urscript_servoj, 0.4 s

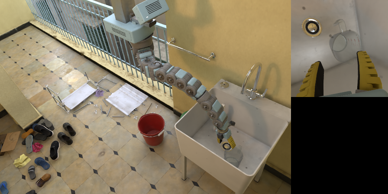R joints 30 34 -21 -11 6 -12 -82, 840 -31 760, 32 0 -95, 95 0 32, 76. Torso joints 169. Base. Camera 1188 -860 2145, -56 42 -71, 70 70 -15
servoj([0.5271, 0.5851, -0.3623, -0.1853, 0.0993, -0.2180, -1.4353])
rq_move(43)
set_torso([0.169])
set_base([0.000, 0.000, 0.0000])

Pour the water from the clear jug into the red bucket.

servoj([0.5328, 0.5937, -0.3704, -0.1898, 0.1259, -0.2184, -1.4424])
rq_move(45)
set_torso([0.126])
set_base([0.000, 0.000, 0.0001])
